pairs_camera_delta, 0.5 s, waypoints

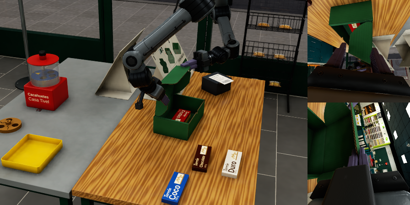R 141 -163 1812, -84 31 -44, -13 -91 -40, 6. L 24 -19 1617, 34 35 87, -77 -43 48, 60. Base. Camera 948, 2 -88 -47

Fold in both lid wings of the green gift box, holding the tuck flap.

R: position x=+0 y=+12 z=+6 rotation rx=+6.5 ry=-5.6 rz=+11.0 grip=-6 | L: position x=-15 y=-14 z=+6 rotation rx=+7.3 ry=+5.9 rz=+18.3 grip=+20 | base forward=+0 left=+0 turn_left=+0.0
